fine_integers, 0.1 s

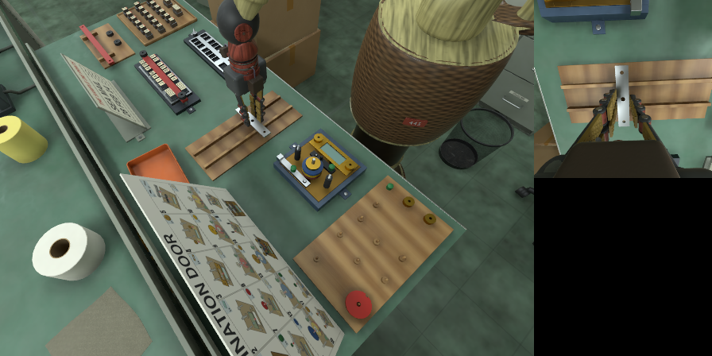R 305 -458 42, 0 0 -100, 81 -59 0, 24. Base. Camera 784 -268 635, -44 -15 -88, -24 97 -4
30479,-45785,4250,-28003,-14231,63,2449,0,0,0

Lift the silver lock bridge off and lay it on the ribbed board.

30472,-45835,4084,-28008,-14225,84,3465,9,-13,4
